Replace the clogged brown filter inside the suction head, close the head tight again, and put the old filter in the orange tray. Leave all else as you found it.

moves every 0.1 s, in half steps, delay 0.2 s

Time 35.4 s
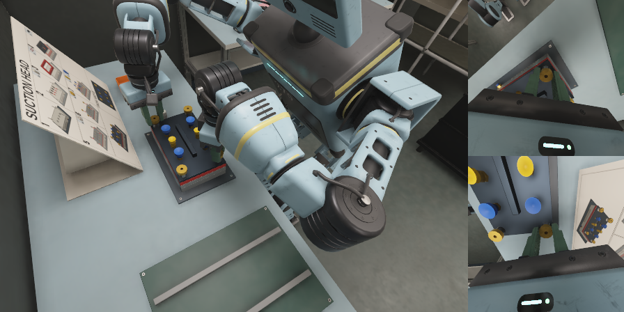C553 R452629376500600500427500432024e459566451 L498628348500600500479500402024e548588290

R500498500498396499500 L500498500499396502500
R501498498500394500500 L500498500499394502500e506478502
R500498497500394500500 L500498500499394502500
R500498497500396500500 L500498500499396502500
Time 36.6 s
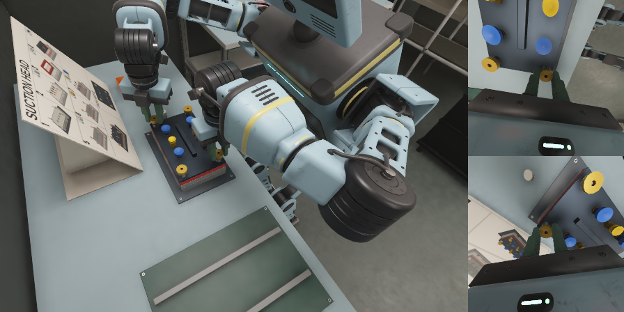C553 R452628376500600501600500499024e454578452 L498628348500600500583500556023e552577291

R502498497501396498500 L500496500499394502500e505478506
R502500497500396500500 L500500500500396500500
R501500498500400500500e498508499 L500500500500400500500
R500502500500422500500 L500498500500422500500
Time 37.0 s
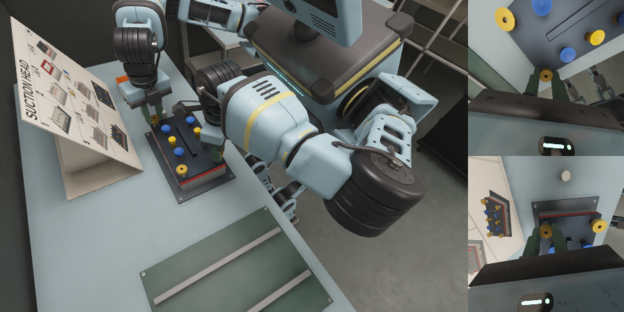C553 R452628376500600500571500570024e454580451 L498628348500600500517500598023e553573292

R500500500500446500500 L500498500500448500500
R502500501501472498500 L500500500500474500500e503490502
L500500500500492500500
hold
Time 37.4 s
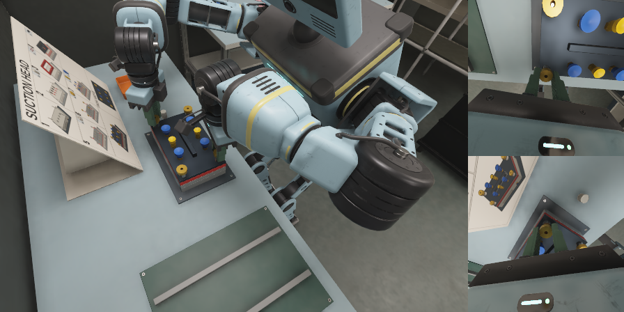C553 R452628376500600500519500598024e453582451 L498628348500600500459500591023e553570293

L502500501500500500500
hold
R500498500 L501498498
R498488503500496500500 L502488497
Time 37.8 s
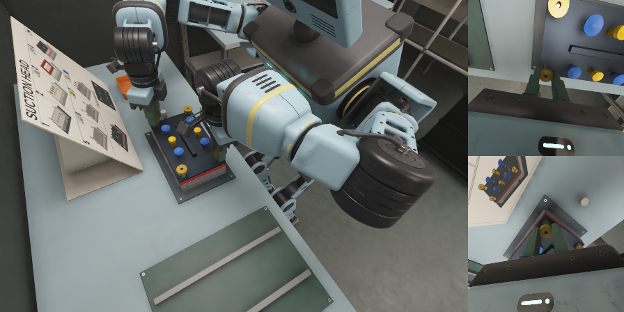C553 R452628376500600500515500599024e453582451 L498628348500600500456500590023e554569293

R493476507500490500500 L503478495
R486480517500480500500 L512482484500498500500
R477492525500470500500 L523492472500496500500
R475500529500466500500 L533498460500494500500
